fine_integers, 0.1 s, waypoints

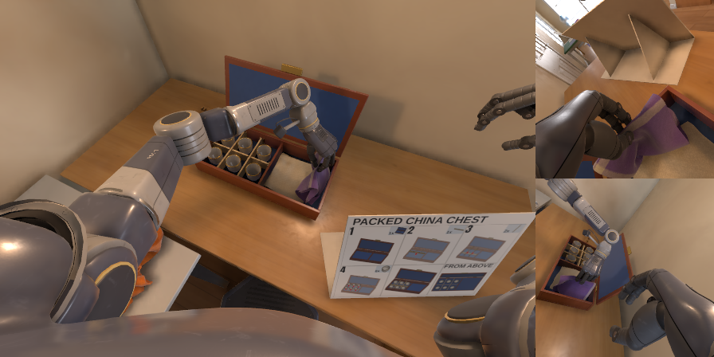R 428 -361 1198, 15 21 -97, 55 79 26, 42, tips 15 18 125, 24 75 125, 6 75 125, -10 40 66, -21 39 60. L 507 -87 923, -3 -6 -100, 48 88 -6, 0, tips 17 -43 122, 24 -59 126, 4 -56 125, -10 -43 56, -22 -42 51. Base. Head 9 59. Camera 102 9 1478, 51 8 -86, 16 -99 0
42807,-36067,119816,9139,28974,3812,4158,1482,1841,12456,2377,7496,12550,629,7503,12532,-989,4034,6624,-2119,3942,5960,50735,-8737,92342,-7722,-30331,954,0,1667,-4330,12197,2423,-5898,12565,388,-5579,12476,-1049,-4317,5562,-2186,-4156,5068,0,0,0,1572,10243

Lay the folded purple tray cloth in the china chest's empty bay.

42817,-36016,119835,9257,28975,3775,4092,1514,1951,12458,2372,7476,12547,624,7481,12526,-991,4035,6622,-2188,3923,5900,50773,-8508,92052,-7713,-30333,900,0,1901,-6541,11055,2088,-4219,11867,480,-4273,11771,-1070,-4352,5533,-2110,-4072,5136,44,-21,1,1527,10210
